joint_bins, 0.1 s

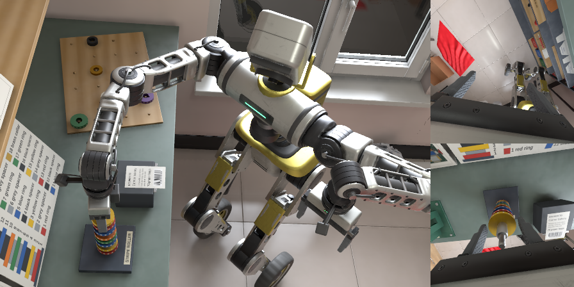R joints 99 10 -89 50 -85 98 80, 573 -81 191, 1 0 -100, -63 -77 0, 65. L joints 13 105 22 125 124 -108 42, 260 338 285, 0 0 -100, 0 -100 0, 110. Torso joints 353. Base. Camera 917 488 1323, -50 -37 -78, -69 72 9

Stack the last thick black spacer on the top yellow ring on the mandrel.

130 127 129 126 129 130 127 152 128 128 128 128 128 128 128 255 128 128 128 128
